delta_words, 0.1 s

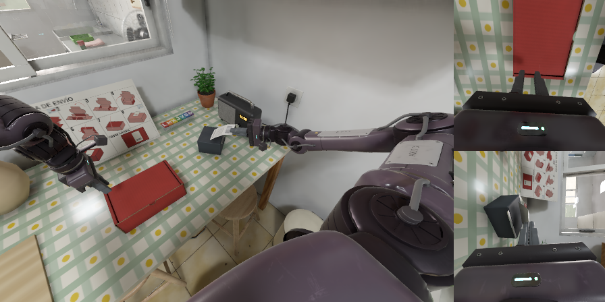R 27 454 557, -93 18 33, -17 -98 5, 0. L -383 454 284, 11 99 8, 63 0 -77, 20. Base. Camera 591, 0 72 70, 100 0 0

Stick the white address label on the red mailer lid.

R left 29 up 7 near 29 cw 4 close 1 L left 1 down 1 away 1 tipaway 0 B500500500
